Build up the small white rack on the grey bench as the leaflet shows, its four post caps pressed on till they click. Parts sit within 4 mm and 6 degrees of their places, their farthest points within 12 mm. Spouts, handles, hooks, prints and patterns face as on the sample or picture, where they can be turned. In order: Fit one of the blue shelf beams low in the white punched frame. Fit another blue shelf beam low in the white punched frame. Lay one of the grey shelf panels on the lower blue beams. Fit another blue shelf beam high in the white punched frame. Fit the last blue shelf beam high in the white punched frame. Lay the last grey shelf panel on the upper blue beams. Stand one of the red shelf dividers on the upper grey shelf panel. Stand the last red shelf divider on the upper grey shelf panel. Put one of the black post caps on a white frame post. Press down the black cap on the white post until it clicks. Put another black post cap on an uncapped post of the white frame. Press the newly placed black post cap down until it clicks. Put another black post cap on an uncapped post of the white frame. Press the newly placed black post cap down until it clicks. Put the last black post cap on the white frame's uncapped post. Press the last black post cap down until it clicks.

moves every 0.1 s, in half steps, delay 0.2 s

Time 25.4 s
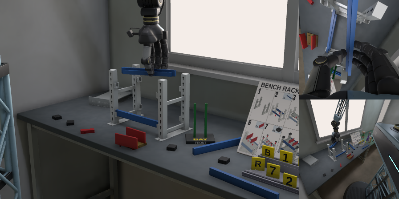C516 R507603690503600502549496587014t500481675i530519678m500518678r470518678e478431640

R509576482500514500500
R502578494
R499576502e508566519
R499572502e508566516
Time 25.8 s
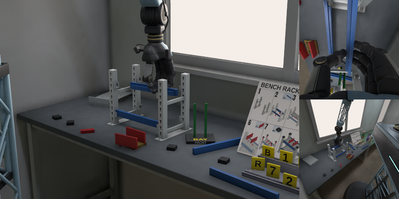C516 R510619684503600503564496576014t500481675i530519678m500518678r470518678e481442642

R500558500501500498500e503552515
R500542500e501538511
R497522500
hold
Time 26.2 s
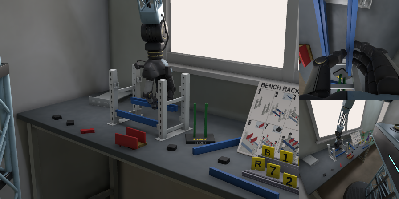C516 R510633684503600503564496576014t500481675i530519678m500518678r470518678e483456645

hold
hold
R500498500
hold
hold
